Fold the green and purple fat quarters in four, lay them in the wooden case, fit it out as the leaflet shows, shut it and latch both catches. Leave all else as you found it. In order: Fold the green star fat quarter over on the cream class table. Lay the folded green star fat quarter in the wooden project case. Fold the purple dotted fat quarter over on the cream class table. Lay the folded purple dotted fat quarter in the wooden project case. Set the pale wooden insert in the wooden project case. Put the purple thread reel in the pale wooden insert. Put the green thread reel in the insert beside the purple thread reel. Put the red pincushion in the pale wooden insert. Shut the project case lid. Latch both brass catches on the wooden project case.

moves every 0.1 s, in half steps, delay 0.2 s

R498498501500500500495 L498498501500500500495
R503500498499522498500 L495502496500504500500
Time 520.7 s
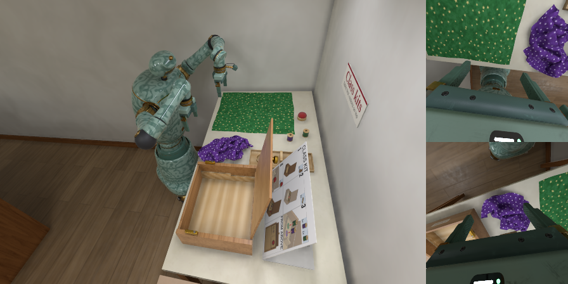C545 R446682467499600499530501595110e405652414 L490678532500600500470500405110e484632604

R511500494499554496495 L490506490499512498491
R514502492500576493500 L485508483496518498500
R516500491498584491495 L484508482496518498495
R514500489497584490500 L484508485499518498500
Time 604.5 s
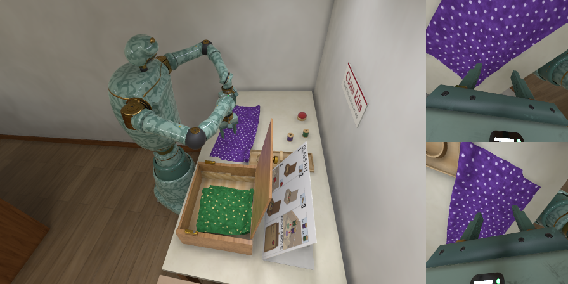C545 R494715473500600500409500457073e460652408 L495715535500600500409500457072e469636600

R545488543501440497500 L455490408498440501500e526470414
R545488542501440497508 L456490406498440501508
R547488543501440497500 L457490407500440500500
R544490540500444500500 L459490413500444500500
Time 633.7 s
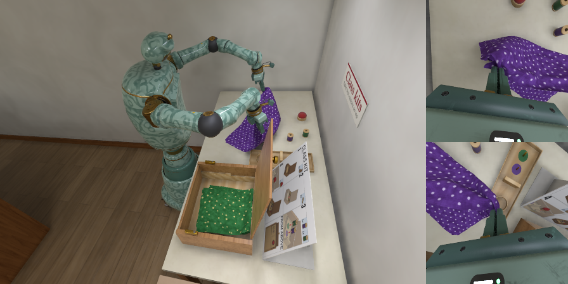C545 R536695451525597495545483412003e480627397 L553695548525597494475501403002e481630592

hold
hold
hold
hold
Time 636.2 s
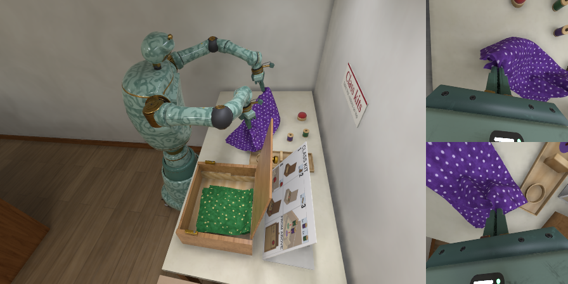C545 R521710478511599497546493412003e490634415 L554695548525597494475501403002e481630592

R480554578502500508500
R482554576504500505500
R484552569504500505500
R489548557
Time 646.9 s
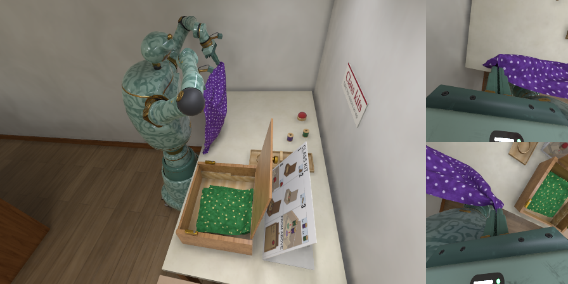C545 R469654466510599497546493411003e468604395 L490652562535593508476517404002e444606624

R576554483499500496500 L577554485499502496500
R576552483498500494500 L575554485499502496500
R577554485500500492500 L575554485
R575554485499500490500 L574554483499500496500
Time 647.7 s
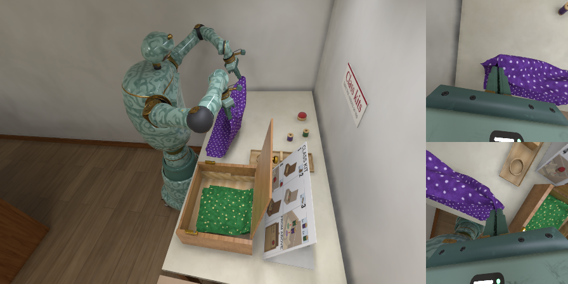C545 R498676460515599497546490412003e473617392 L520674556537593507476517404002e463618615

R563542487499500490500 L563544488499500496500
R561540487499500490500 L559544488
R555538489497500490500 L555540489501502496500
R533522493e505504505 L534524495
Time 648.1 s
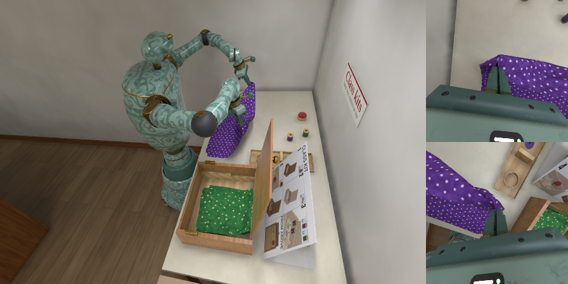C545 R512686457520598496546487412003e475623393 L533685553538592506476516404002e471625608

L512506499499500496500
R501496502
hold
hold
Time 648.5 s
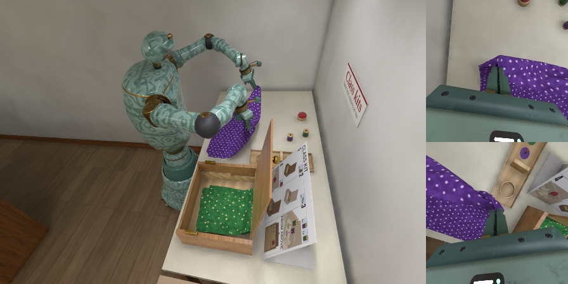C545 R519692456523597494545484412003e477624394 L541691551540592506476517404002e475629604

hold
R500496500 L501496502
R502496499
hold
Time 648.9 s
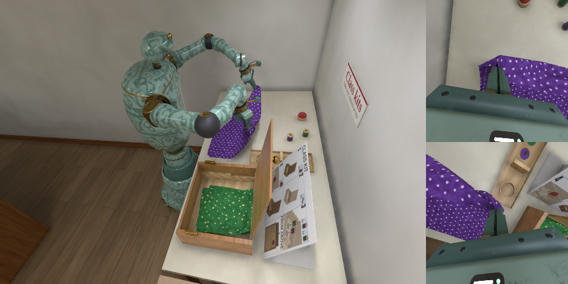C545 R520692456524597494545484412003e477624394 L541691552540592506476517404002e475629604

hold
L500498500
hold
R488514501501500504500 L488514503504498505500
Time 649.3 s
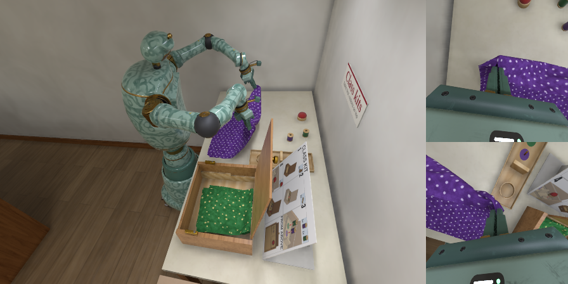C545 R520692456524597494545484412003e477624394 L541690552540592506476517404002e475629604

R468542505503500510500 L470544511507498517500
R450558508504500513500 L449562517510496522500
R435558514504500513500 L433562519510496520500
R426552517503500512500 L421556520509496516500
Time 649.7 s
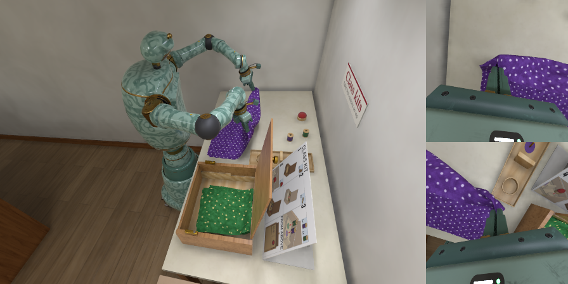C545 R514699457518598496546488412003e477628394 L535698554531595510476518405002e475631604

R419546516503500510500 L414550520506496515500
R418548517503500510500 L412552520506498515500
R419548516501502510500 L414552520506498513500
R423550515501500510500 L418554519505498511500
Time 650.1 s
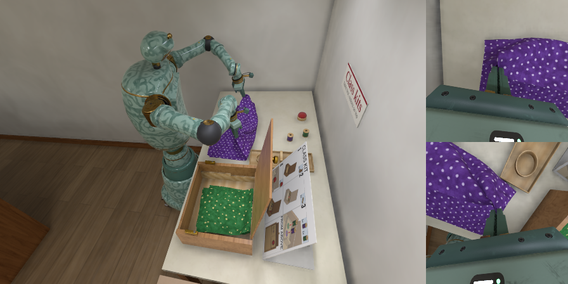C545 R498710460510599498547493412003e478635393 L518710558520597516476521405002e472634608

R423554515503500510500 L420556518503498512500
R430554516502500508500e510538514 L426554517503498512500
R435554514502500506500e513534515 L432554515503498510500
R441552512502500506500e509540516 L437554513503498510500
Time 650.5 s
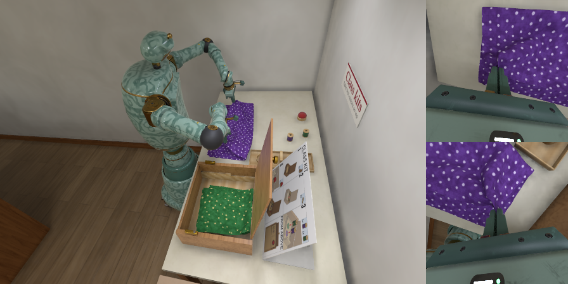C545 R482721463504600499547497412003e479643395 L501721562513597519476521405002e469639613

R447548513502500506500 L443550512502498508500
R453548509 L449546510502498506500
R459546509 L455546509500498506500
R471534506 L471534506
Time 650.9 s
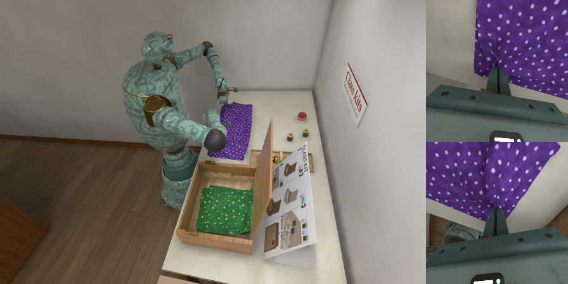C545 R471732466501600500547500412003e481652399 L489732564507598520476521405002e468645615

L487516504501500502500
R496502499
hold
hold
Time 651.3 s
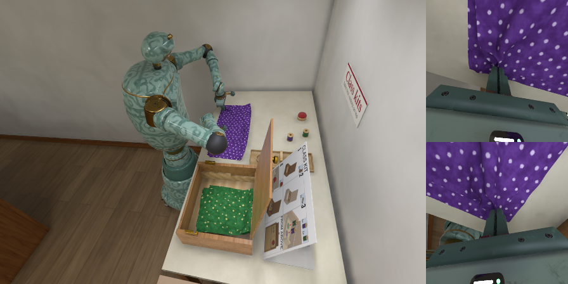C545 R467736467501600500547500412003e481655401 L485737565505598520476521405002e467648615

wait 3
R490500501 L495500504
R479502500 L489500505
R473502499 L485502506
R473502499500500500512 L485502506500500500513
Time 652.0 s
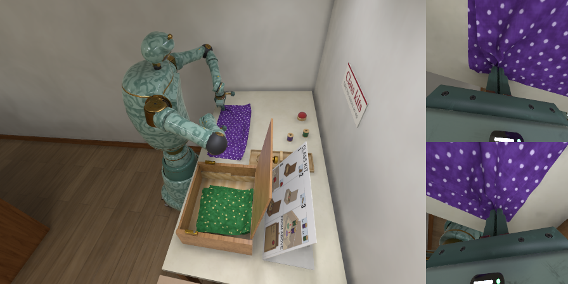C545 R466736467501600500547500412003e481656401 L485737565505598520476521405002e466648616

R481498497 L493498510
R490496493500500500515 L497496513500500500525
R493496490 L500494515
R493496490 L499496513
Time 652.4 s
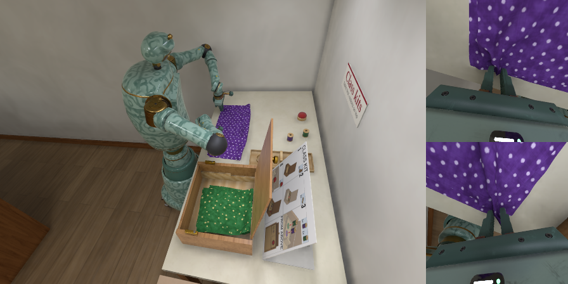C545 R461737466501600500547500412015e481658401 L483737567505598520476521405015e465648617

R496496493 L500496508
hold
hold
hold
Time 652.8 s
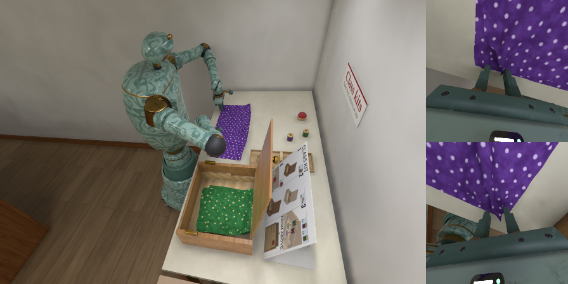C545 R460736464501600500547500411030e480657399 L483736569505598520476521405030e463647619

hold
L498500501
L498500499
L498500499
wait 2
R502466501500500500509 L499468498498500501509
R510436506500502500517 L500436494496500501517
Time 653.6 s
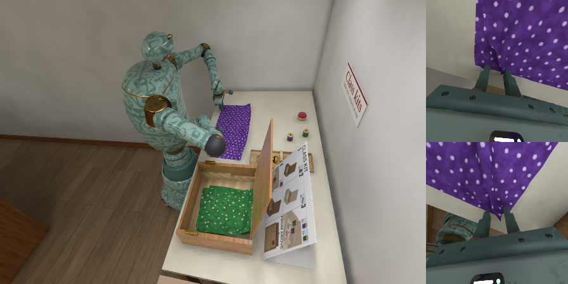C545 R460736464500600500547500412030e480657399 L483736569505598520476521405030e463648619

R524432518500508500500 L500432479494500502500e501456502
R536446531501514502507 L499446465492498502507e512462490
R552460544501520502500 L499460452492498502500
R561468556500524500507 L496470443494500502507
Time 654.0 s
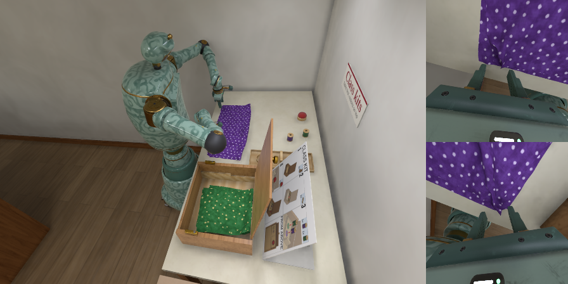C545 R463726466501600500544500410047e481651399 L483726567504598517476518405047e462642620

R567476562500526500500 L496476433494500502500
R573480569500528500507e529492558 L494480427492498502506
R573484569500530500500e527492559 L494484427492498502500
R574482571502530499507 L494482427492500502507
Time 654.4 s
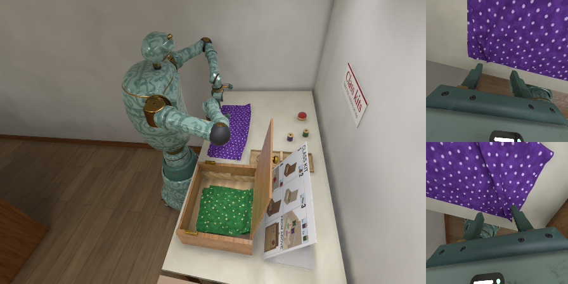C545 R477719479500600500527500404068e488648411 L482719554503599512476513404067e470636611

R573482569502530499500 L495482429492500502500
R575484568502530499506 L496482426492498502507
R576484570500530500500 L495484424492498502500
R575484568499528498507 L493484425492500500507
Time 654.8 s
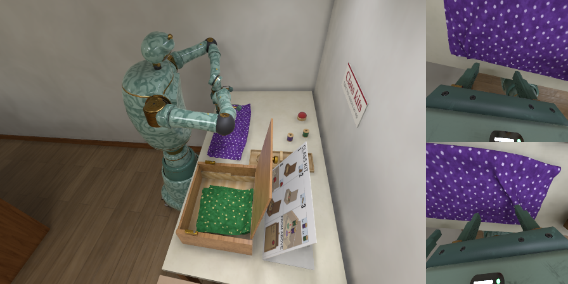C545 R491716492500600500508500400075e491647421 L481716540501600508477508403074e476635603

R575484568501528498500 L494482427492500500500
R570486564501528498500 L494482433492498502500
R542490540501518498500 L496490457494500502500
R516496514
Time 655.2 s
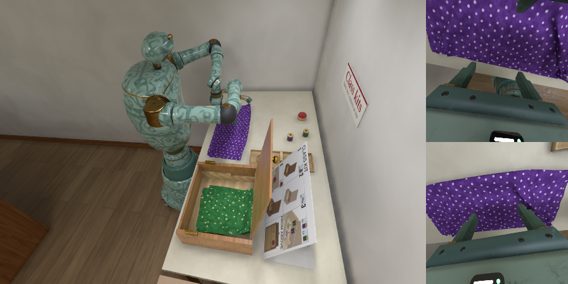C545 R509712508499600500483500401088e494646441 L480712522500600502478502403088e483633588

hold
R499500498
hold
R499500498500500500500
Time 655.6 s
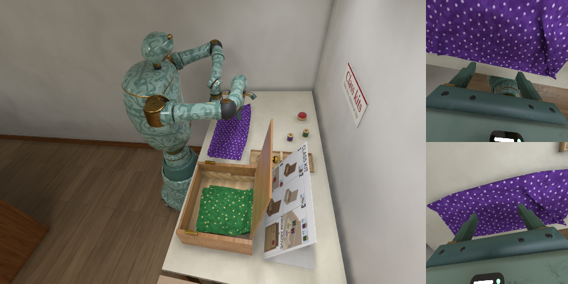C545 R513711512500600500478500402088e494646443 L480711519500600500478500403088e484633587

R499520498 L499518498
R499556496 L501556498500498500500
R500584494 L503582497
R500590494 L505588496e502574491
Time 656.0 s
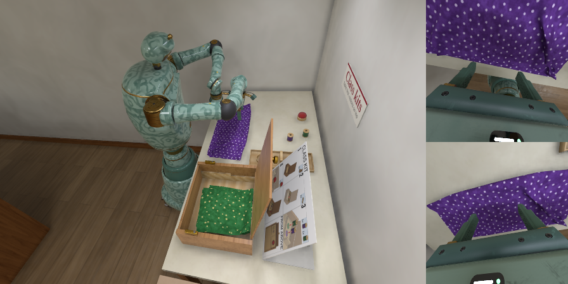C545 R513713512500600500478500402088e494647442 L480713519500600500478500403088e484634587

R500580494 L503578495
R498574494 L501572496
R501562496 L501562498
R499548498 L502550499
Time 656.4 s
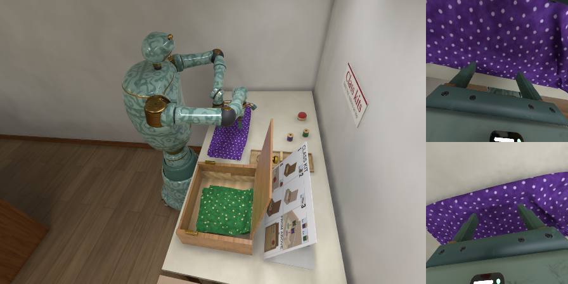C545 R513732510500600500478500402088e492660444 L481732518499600500478500402088e484651584

R499534498 L500534500
hold
L498508501
hold
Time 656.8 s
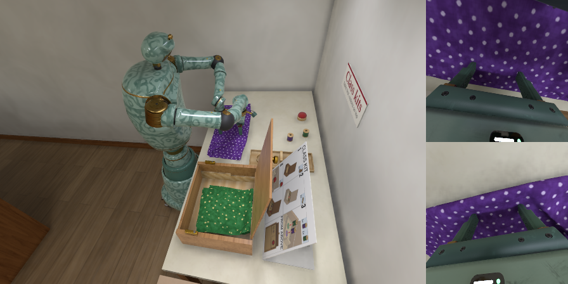C545 R513741510500600500479500402088e491664445 L481741518500600500478500402088e484656583

hold
R500506500500500500490 L498508501500500500490
R500506500500500500490 L498508501500500500490
R500506500502500499490 L498508501500500500490
R499506498502500499496
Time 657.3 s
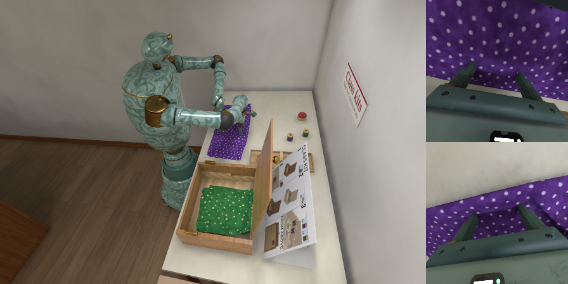C545 R513741510500600499479499402086e491664445 L481741518500600500478500402084e484656583

L498508501501500502497
R500506500500500500497
R500506500500500500490
hold
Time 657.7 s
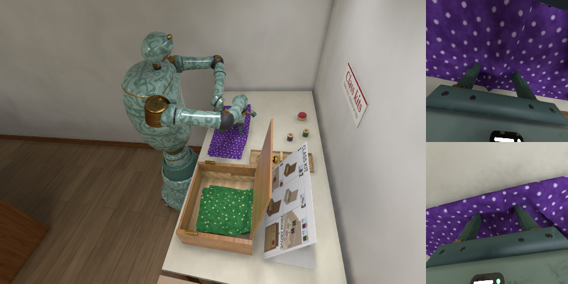C545 R513741510501600499479499402071e491664445 L481741518500600500478500402071e484656583

R499506498502500501509
hold
L499508502500500500503
hold
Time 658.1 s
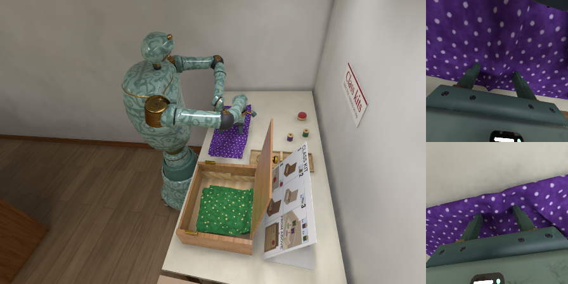C545 R513741510500600500479500402073e491664445 L481741518500600500478500402071e484656583

R500506500500500500490 L499508502500500500490
R500506500500500500490 L501508502501500502490
R500506500502500499496 L501508502501500502490
L498508501500500500497
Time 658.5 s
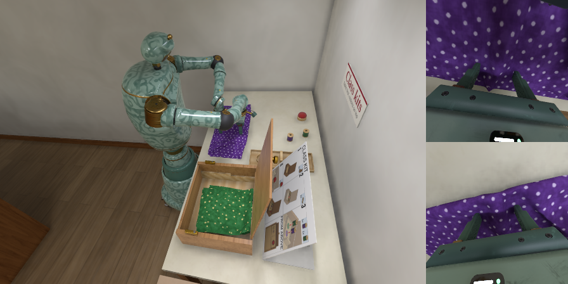C545 R513741510500600499479499402063e491664445 L481741518501600500478500402071e484656583

hold
hold
hold
hold
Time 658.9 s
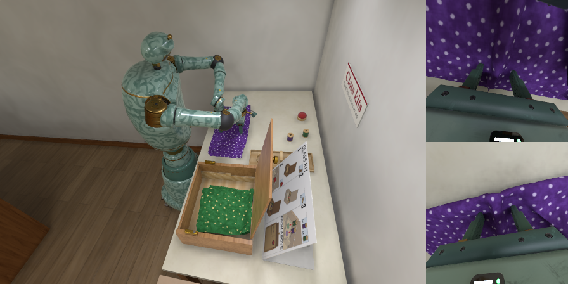C545 R513741510500600500479500402059e491664445 L481741518501600500478500402058e484656583

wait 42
R499506498500500500490 L499508502501500502490
R499506498500500500490 L499508502501500502490
R500506500502500499490 L501508502500500500496
R500506500502500499495
L501508502500498500497
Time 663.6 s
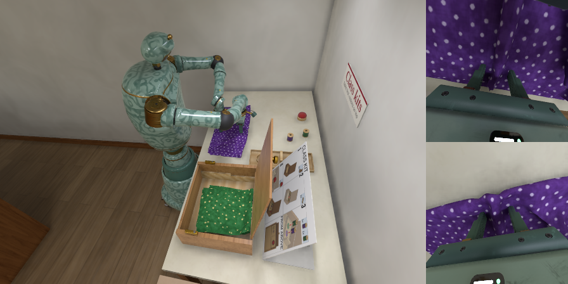C545 R513741510500600499479500402049e491664445 L481741518500600500478500402045e484656583

hold
hold
hold
hold
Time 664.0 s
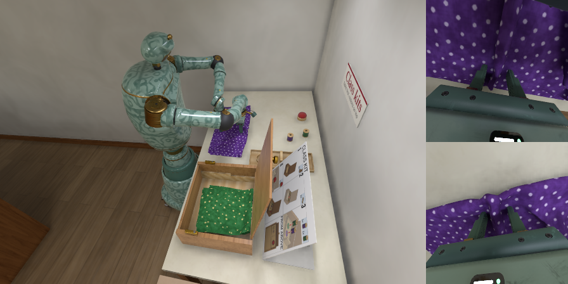C545 R513741510501600500479500402044e491664445 L481741518501600500479500402042e484656583

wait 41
R498506501501500502490 L499508502501500502490
R498506501501500502490 L499508502501500502490
R500506500500500500490 L500508500500500500497
R500506500500500500495
hold
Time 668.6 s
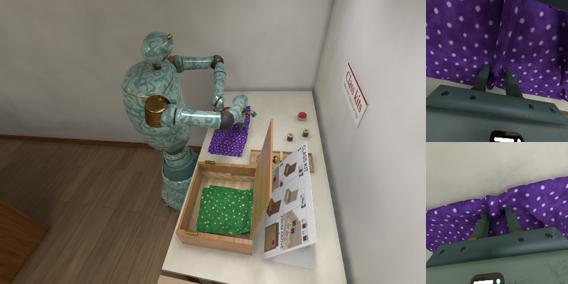C545 R513741510500600500478500402033e491664445 L481741518500600500479500402030e484656583

hold
R500506500502500499490 L499508502500500500490
R500506500502500499490 L499508502500500500490
R499506498500500500495 L499508502501500502495
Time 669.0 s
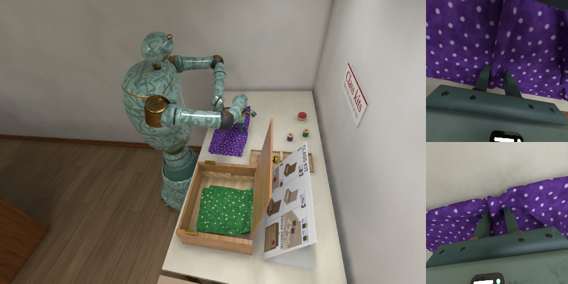C545 R513741510500600500478500402020e491664445 L481741518500600500479500402020e484656583

hold
R500506500 L500508500500500500497
R500506500500500500497
R500506500500500500492 L498508501500500500493
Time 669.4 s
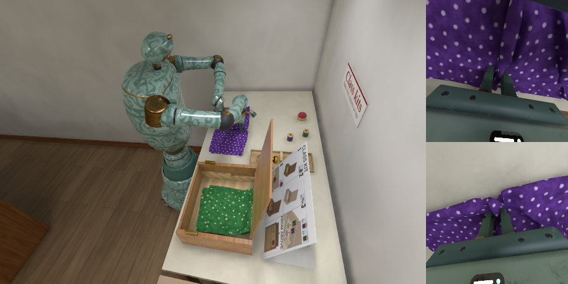C545 R513741510500600500478500402016e491664445 L481741518500600500478500402014e484656583

R500506500500500500493 L499508502501500502493
L499508502
hold
hold
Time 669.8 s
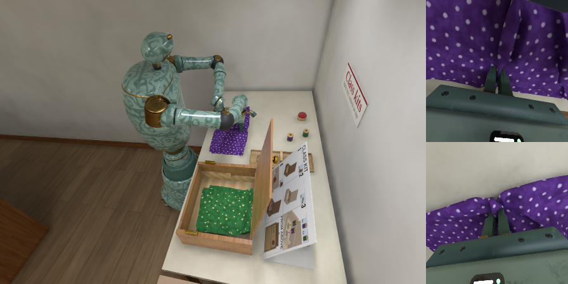C545 R513741510500600500478500402007e491664445 L481741518500600500478500402007e484656583

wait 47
R500462500 L499466502
R500418500 L499422502
R500392500502500499495 L500394500500500500495
R496390501 L498390499
R498392501 L498392501
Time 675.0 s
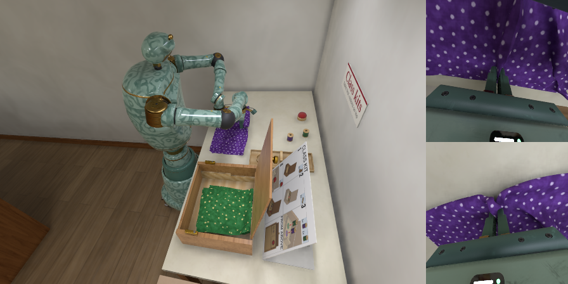C545 R514730510501600500478500402006e493656442 L482730518500600500478500402005e485646585

R500392500 L499392502
R497392497501504502500 L499394502500504500500
R495390495502508499500 L499392504502510499500
R494392493502514499500 L500392506504516501500e482430509
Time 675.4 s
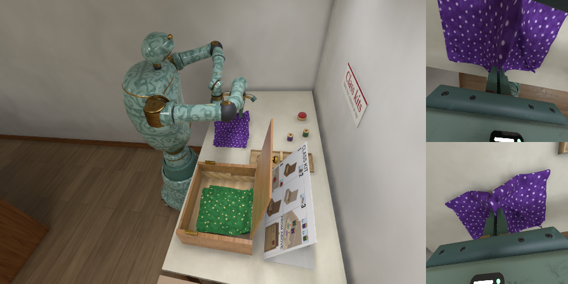C545 R513708510501600500478501402003e494642440 L482708518500600500478500402003e483628587

R493392490502520499500 L502390508506522500500
R490394486504526499500 L503392510506526498500
R486398479506530498500 L498396509506530498500
R477404471506534498500 L492402502508534498500
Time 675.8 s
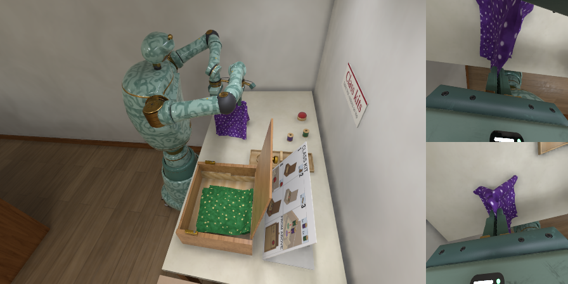C545 R512685508502600502466503406003e494629436 L482685519501600502466502406003e478614589

R466414462504534499500 L486412494508536498500
R455426452504534499500 L478424481505536496500
R447434444504536499500 L472434473505536496500
R437444437504534499500 L463444465505534496500e494466462
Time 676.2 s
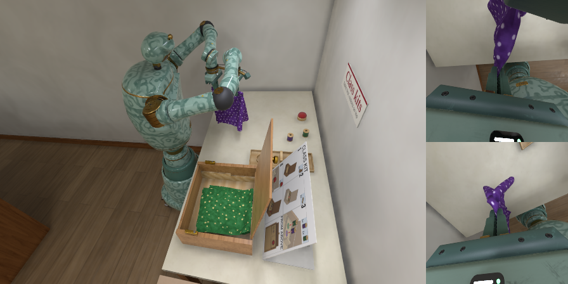C545 R507665501505600506445508417003e490620426 L481666519504600505444507417003e474602587

R431448432501534498500e476486438 L460448459503536497500
R428450429501536498500 L459448457503536497500
R431452430502536499500 L460450459503536497500
R430450428502536499500 L459450457503536497500
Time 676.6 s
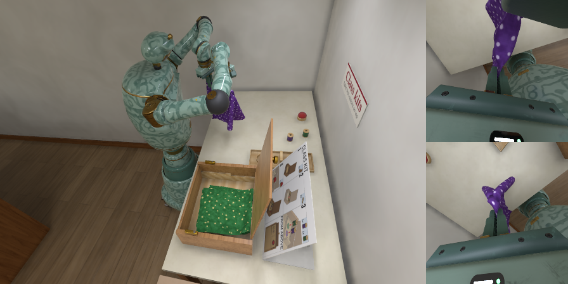C545 R496655490509599507428512432003e487617416 L474655513508599507427510432003e472597581

R434456433502534499500 L462456461501532498500
R457472458500522500500 L475470476502520499500
R484490486 L492490492500508500500
L501500502
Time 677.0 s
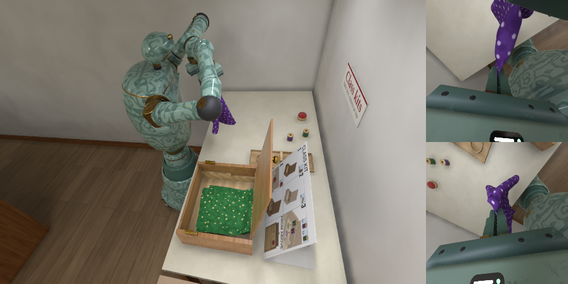C545 R480644474513599507412515455003e479613402 L465644503512599506412514454003e469589571

hold
hold
R498500499
R498500499
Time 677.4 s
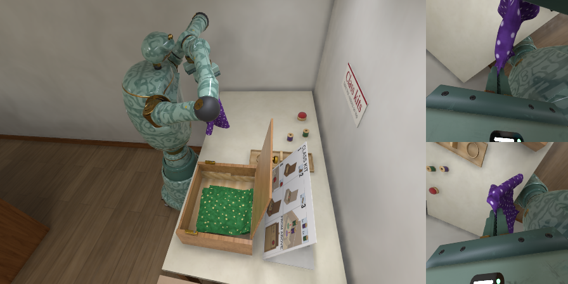C545 R480643474512599506412514455003e479613402 L465643503512599506411513456003e469590571

R498502499 L500500500
hold
L498498499
R498498501
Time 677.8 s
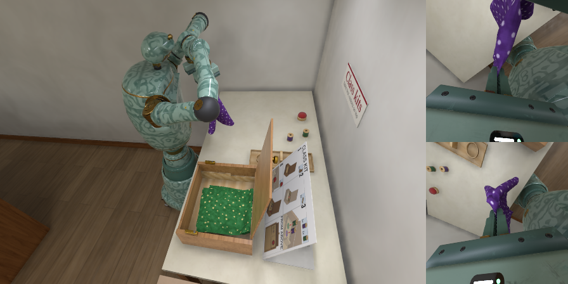C545 R479644473512599506412514455003e478613402 L465643503512599506411514455003e469590571

hold
hold
hold
hold
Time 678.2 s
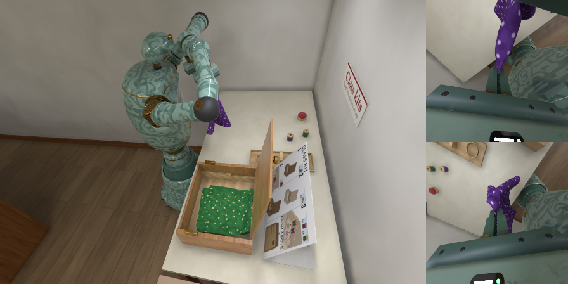C545 R479643473512599506412514455003e478613402 L465643503512599506412514455003e469589571

hold
B499496495
B498490487
B496484477
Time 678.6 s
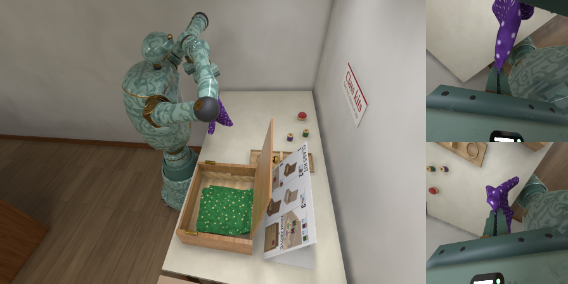C545 R479643473512599506412514455003e478613401 L465643503512599506411514456003e469589570

B493477467
B491471459
B490465451
B488461445
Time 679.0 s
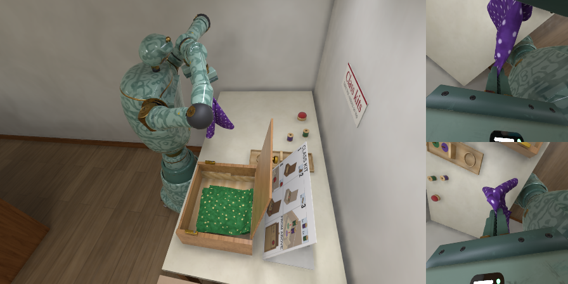C545 R475644459513599505408514462003e466613385 L463643489513599505408513463003e473589554

B487458440
B486455435
B485453434
B485452433
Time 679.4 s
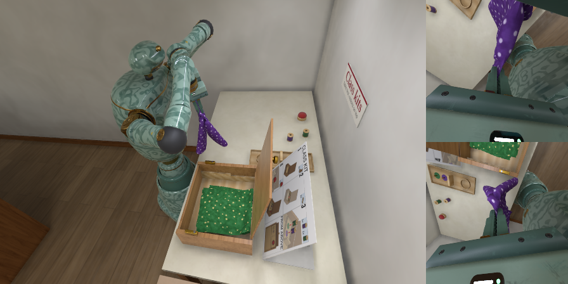C545 R462644429513599503403514478003e440613357 L455643461513599503403513478003e476589522

B485453433
B485455436
B486457439
B488461445
